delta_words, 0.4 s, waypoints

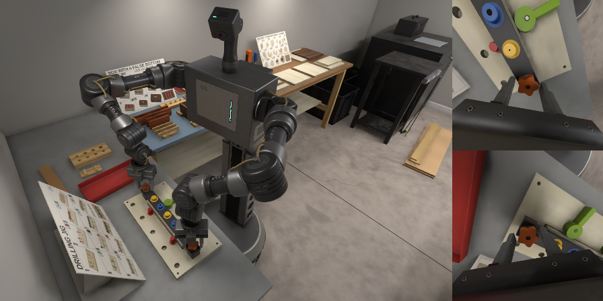R -323 862 783, 0 100 0, 99 0 -13, 50. L -85 861 510, 0 100 0, 100 0 5, 50. Base. Camera 948, 3 63 77, 100 -4 0

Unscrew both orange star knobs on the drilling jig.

R right 1 cw 50 L up 1 cw 50 B500500500
